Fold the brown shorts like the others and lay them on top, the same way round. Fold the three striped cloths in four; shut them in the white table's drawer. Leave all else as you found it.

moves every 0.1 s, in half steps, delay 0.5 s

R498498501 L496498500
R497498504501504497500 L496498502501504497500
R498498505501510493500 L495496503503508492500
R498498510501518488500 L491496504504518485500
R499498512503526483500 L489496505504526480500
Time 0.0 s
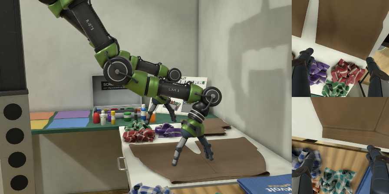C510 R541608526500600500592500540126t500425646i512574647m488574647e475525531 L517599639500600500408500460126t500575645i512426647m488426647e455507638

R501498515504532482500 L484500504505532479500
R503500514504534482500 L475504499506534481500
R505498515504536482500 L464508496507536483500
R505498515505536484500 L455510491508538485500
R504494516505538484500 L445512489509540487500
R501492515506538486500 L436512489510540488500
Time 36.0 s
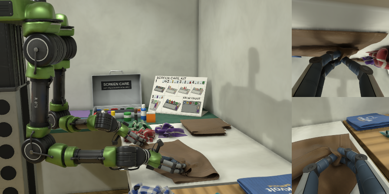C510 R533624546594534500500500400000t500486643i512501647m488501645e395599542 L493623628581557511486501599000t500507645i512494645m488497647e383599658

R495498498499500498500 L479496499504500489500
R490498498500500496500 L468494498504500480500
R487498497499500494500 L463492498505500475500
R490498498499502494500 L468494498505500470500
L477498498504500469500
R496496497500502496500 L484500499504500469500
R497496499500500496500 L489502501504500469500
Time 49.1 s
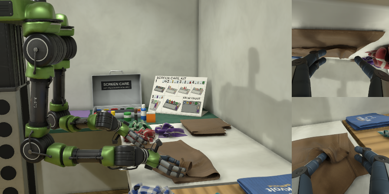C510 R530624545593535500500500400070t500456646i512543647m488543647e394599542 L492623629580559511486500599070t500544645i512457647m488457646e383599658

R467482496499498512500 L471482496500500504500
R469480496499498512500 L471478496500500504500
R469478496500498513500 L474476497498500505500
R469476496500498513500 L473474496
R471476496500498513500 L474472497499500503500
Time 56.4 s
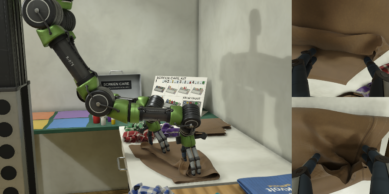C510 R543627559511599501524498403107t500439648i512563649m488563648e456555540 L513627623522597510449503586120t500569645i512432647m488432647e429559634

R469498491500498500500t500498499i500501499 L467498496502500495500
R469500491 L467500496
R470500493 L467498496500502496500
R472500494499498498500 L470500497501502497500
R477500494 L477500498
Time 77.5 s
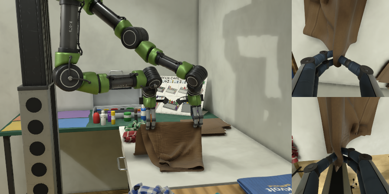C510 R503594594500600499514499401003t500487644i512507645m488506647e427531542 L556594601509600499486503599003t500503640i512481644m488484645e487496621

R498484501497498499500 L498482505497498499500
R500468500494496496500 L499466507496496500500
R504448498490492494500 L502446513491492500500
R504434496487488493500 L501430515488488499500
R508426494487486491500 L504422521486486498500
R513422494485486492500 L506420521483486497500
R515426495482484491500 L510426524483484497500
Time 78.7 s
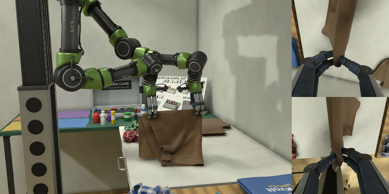C510 R505579592506599490523489403003t500487644i512507645m488506647e428531543 L558579604511599490478512597003t500503640i512481645m488484645e479508629

R533468499479478488500 L519468533479478490500
R537470497479478488500 L521470534478478491500
R539472498479478488500 L522472536478480491500
R541474497479478490500 L522474536478480491500
R544474498480478487500 L523474538479480488500
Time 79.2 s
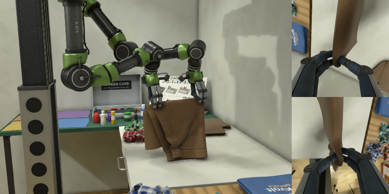C510 R511569591517596477535472410002t500487643i512507645m488506647e434532545 L561569610518596477466527590003t500502640i512481645m488484645e476512636

R545476500480478487500t500528484 L525474537479478488500
R545474500480478487500 L524474535479478490500t500481488
R547474499481478489500 L522474536479478490500
R548472498483476488500 L522472536484476490500
R553472498486474489500 L524472535486474489500
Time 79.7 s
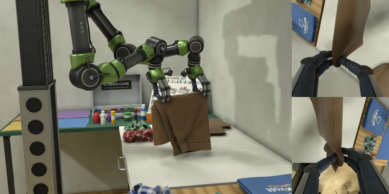C510 R520563590529590467545457422002t500488643i512507646m488506647e442532550 L566563616528590466455543578002t500502640i512480645m488484646e475514642

R556472496487472488500 L527470536487472488500
R561472496489472487500 L527472536489472487500
R564472497489472487500 L525472537489472487500
R566472498489472487500 L525472537490472489500
R567472500490472489500 L525472537490472489500
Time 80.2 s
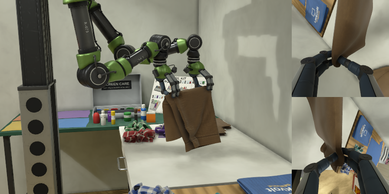C510 R531558590542582461552443436002t500488643i512507646m488506647e448531554 L572558624541582460447557563002t500501639i512480645m488484646e474516648

R570472501489472487500 L527474536490472489500
R571474503489472487500 L526474534489472487500
R572474504489472487500 L521476534489472487500
R572474504491470491500 L519474533490470489500
R570474505494470492500 L517474530494470492500m500525489
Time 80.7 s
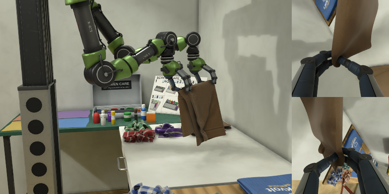C510 R544552589556575465558434452002t500488643i512507646m488506647e454530558 L578552631555575463441566547002t500501639i512480645m488484646e474517651

R570476505495470494500 L517476530495470494500t500482489
R572476506496470493500 L516478528495470494500
R572478506495468494500 L513478527495468494500
R572478506495468494500 L513478525496468493500
R572478506496468493500 L512478523497468495500
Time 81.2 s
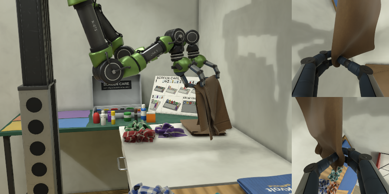C510 R560547590568568472561427470001t500488643i512507646m488506647e462528561 L584547639567568471439573530002t500501639i512480645m488484646e473517654

R571478507497470495500 L511478521497470495500
R569478508497470495500 L511478517498470496500
R570478510498470496500 L510480515498468496500i500520492
R568480511498470496500 L509482513498468496500
R564482513498470496500 L507482514498468496500
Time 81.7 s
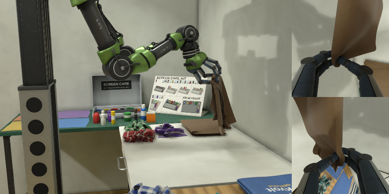C510 R576543592575564486563424486001t500488643i512507646m488506647e471525563 L588543645575564485437577514002t500501639i512480645m488484646e474517654

R555486511498474496500 L505484511501472497500t500481489
R543488510499478498500 L502486508501478497500
R525490505
L497494504500494500500m500526488
Lt500481488
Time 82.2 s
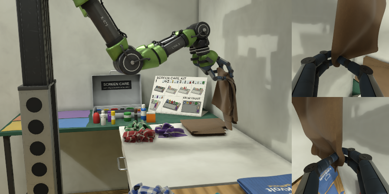C510 R591539595578562502562422500001t500488643i512507646m488506647e481520565 L591539649578562501438578499002t500501639i512481645m488484646e475516653

hold
Li500521491
L497498499
hold
B500503500
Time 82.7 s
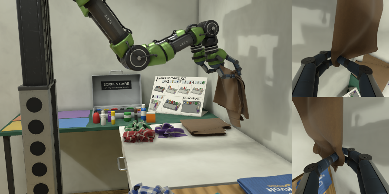C510 R599537597578562510561421508001t500488643i512507646m488506647e488516565 L592537650578562511439579492001t500500639i512480646m488484646e476515652

B500510500
R496498502 B501520499
B502530499
L496498513 B502540499
B502548500
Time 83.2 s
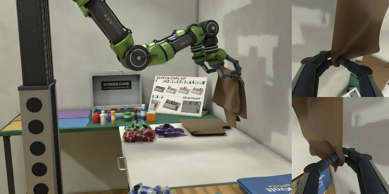C510 R599537597578562510561421508001t500488643i512507646m488506647e488516565 L592537650578562511439579492001t500500639i512480646m488484646e476515652

B502555499
B503560499
B503563499
B503564499
B503565499
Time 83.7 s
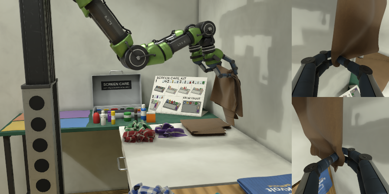C510 R598538610578562510561421508001t500488643i512507646m488506647e487516577 L590537663578562511439579492001t500500639i512480646m488484646e475515664

B503564499
R497498499499498498500 B503561499
B502556499
B502550499
R496496493 B502542499
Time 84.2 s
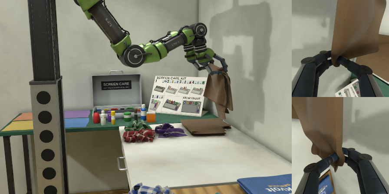C510 R594538642578562510561421507001t500488643i512507646m488506647e484516608 L587537696578562510439579492001t500500639i512480646m488484646e472515695

B502533499
R498498492 B501524499
B500514500
hold
hold
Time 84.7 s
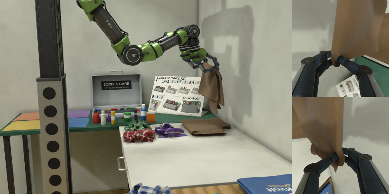C510 R591538673578561510561421508001t500488643i512507646m488506647e480516639 L585537726578562510439579492001t500500639i512480646m488484646e470515726

hold
hold
hold
hold
hold
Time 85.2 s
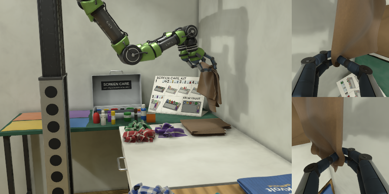C510 R591538681578561510561421508001t500488643i512507646m488506647e479516650 L584537734578562510439579493001t500500639i512480646m488484646e469515737

hold
R496498497500500500500
hold
hold
hold
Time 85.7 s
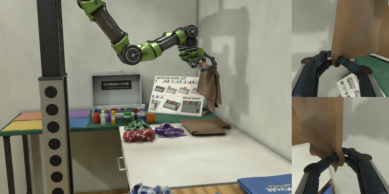C510 R591538680578561510561421508001t500488643i512507646m488506647e479516650 L584537734578562510439579493001t500500639i512480646m488484646e469515737

hold
hold
R496504500e504504500 L496506500e504504500
R497520499e504520500 L497520499e504520500
R497540499e503538501 L497540499e504538500
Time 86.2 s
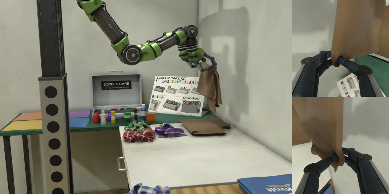C510 R591538680578561510561421508001t500488643i512507646m488506647e479516650 L584537733578562510439579493001t500500639i512480646m488484646e469515737

R497556499e503550501 L497556499e503550501
R497562499e502554499 L498562501e503554501
R497562499e502554499 L496562502e501554502
R496556500e503552501 L496554502e503552501
R496544500e505550502 L496544500e504550500
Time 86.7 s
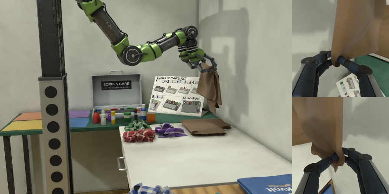C510 R591540680578561510561421508001t500488643i512507646m488506647e479517650 L584540734578562510439579493001t500500639i512480646m488484646e469516737

R496526500e508538503 L496526500e507538501
R497510499
hold
hold
hold
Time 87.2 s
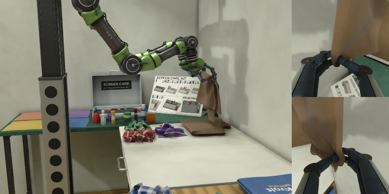C510 R591553680578561510561421508001t500488643i512507646m488506647e479528649 L584552734578562510439579493001t500500639i512480646m488484646e468527737

hold
hold
hold
hold
hold
hold
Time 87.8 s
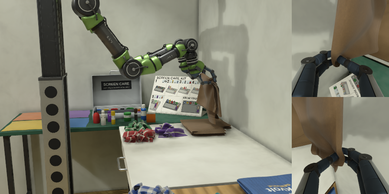C510 R591555680578561510561421508001t500488643i512507646m488506647e479533650 L584555734578562510439579493001t500500639i512480646m488484646e469532737

R507498505 L507498505
R519500511 L519500511
R536500518 L534500519
R546502524 L544502525499500498500
R554502527501498497500 L552504528
R555502529 L553504530501498497500
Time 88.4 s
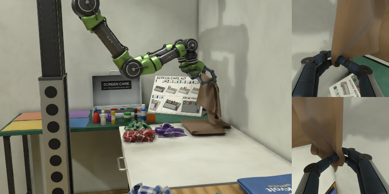C510 R591555680578561510561421508001t500488643i512507646m488506647e479533650 L584555734578562510439579493001t500500639i512480646m488484646e469532737

R554502527 L553502530501498497500
R552500528 L553500530
R552502528499500498500 L553500530
R555502529 L553502530498500496500
R555502529500498496500 L553502530
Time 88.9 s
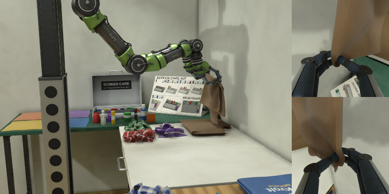C510 R599556685579561510561421508001t500488643i512507646m488506647e485528652 L592556738578561510439579493001t500500639i512480646m488484647e474528738

R555502529 L553502530500498496500
R555502529 L553502530
R554500527 L550502529
R546500524 L544500525
R531498518 L534498519
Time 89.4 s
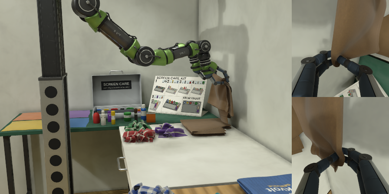C510 R612557691579560510560420508001t500488643i512507646m488506647e495518657 L604557744579560510440580492001t500500639i512480646m488484647e483520740

Re543396514 L519496511
R498492501e521442505 L504496504
Re503486501
Re501492497
Re499494498
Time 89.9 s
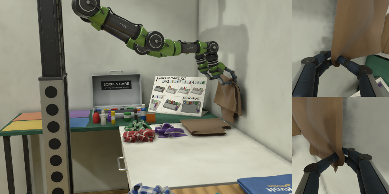C510 R624558697580559511558419508001t500489643i512507646m488506647e507500662 L616558750580559511441581492001t500500639i512480646m488484647e493507743

Re500496496
Re499496498
Re499496498
R489496496499498498500e499498498 L493494499
L492492497
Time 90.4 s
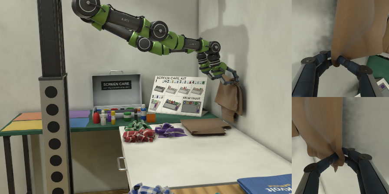C510 R626558698580559511558419508001t500489643i512507646m488506647e513487664 L618558751580559511441581492001t500500639i512480646m488484647e497502744

hold
hold
hold
hold
R486504494 L488506499499498498500
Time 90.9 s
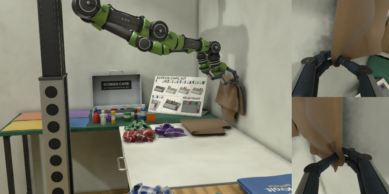C510 R626558698580559511558419508001t500489643i512507646m488506647e513487664 L618558751580559511441581492001t500500639i512480646m488484647e497502744

R479514493 L482518500
R469528491500500500500 L474532497
R462536490 L470538497499500498500
R455540491 L462544495
R453542490500502500500 L458546496
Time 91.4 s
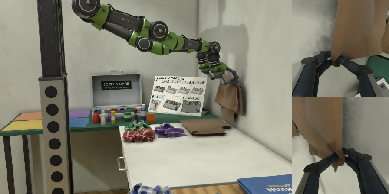C510 R626558698580559511558419509001t500489643i512507646m488506647e512487664 L618558751580559511441581492001t500500639i512480646m488484647e496502744

R451540491 L454544494
R451538491 L453542495
R449536492501500502500 L450538494498500501500
R449536492 L449536492499500503500
R449536492 L449536492
